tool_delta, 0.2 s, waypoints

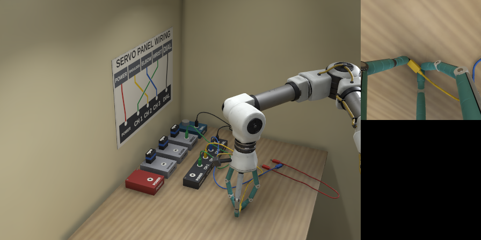R 185 815 1022, -1 100 -1, 28 2 96, 18, tips 0 -33 200, 6 3 200, -6 4 200. Base. Camera 1587, 0 46 89, 100 -1 0

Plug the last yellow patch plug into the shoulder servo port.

R500500501501499500502t500493500i498500500m501498500 B500500500
